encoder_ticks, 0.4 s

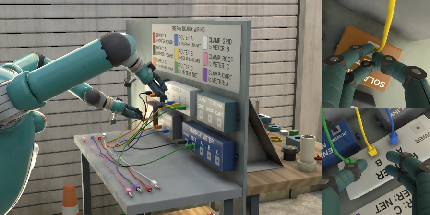R joints 132 52 -90 103 70 -64 20, 607 -2 243, 70 19 -68, 16 89 42, 27, tips 0 -22 146, 12 22 147, -12 21 146. L joints 97 91 -99 113 6 -37 39, 634 361 77, 90 -1 -44, -17 92 -36, 0, tips 0 2 142, 12 -11 148, -12 6 142. Torso joints 423. Base. Camera 27 -1535 510, 34 92 -19, 94 -35 -1
3553,2637,1028,3217,2841,1323,2271,27,0,-22,146,12,22,147,-12,21,146,3157,3080,921,3337,2116,1623,2489,0,0,2,142,12,-11,148,-12,6,142,423,0,0,2048

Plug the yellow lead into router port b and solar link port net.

3554,2638,1029,3218,2841,1323,2271,27,0,-22,146,12,22,147,-12,21,146,3152,3081,926,3348,2108,1604,2492,0,0,14,144,12,-15,145,-12,-14,146,423,1,0,2047
